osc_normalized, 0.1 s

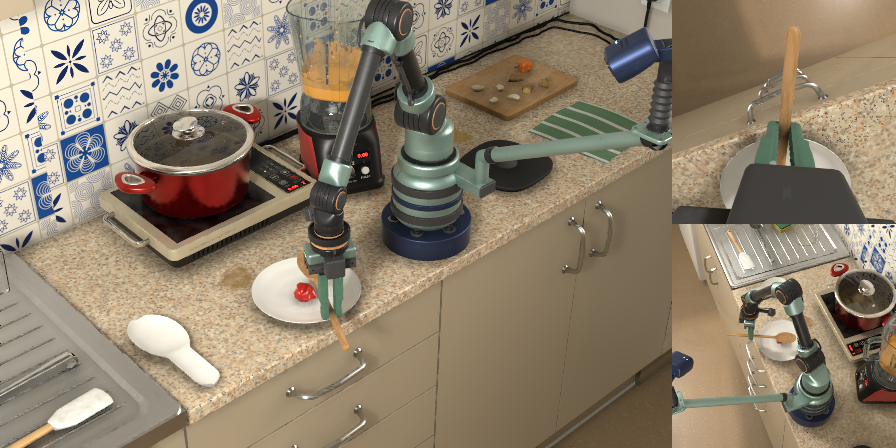R 342 113 61, 0 0 -100, 90 -43 0, 11. Camera 1308 1267 1265, -54 -63 -56, -76 66 -2

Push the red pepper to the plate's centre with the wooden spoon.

[0.107, -0.092, 0.006, 0.003, -0.009, 0.056, 1.00]
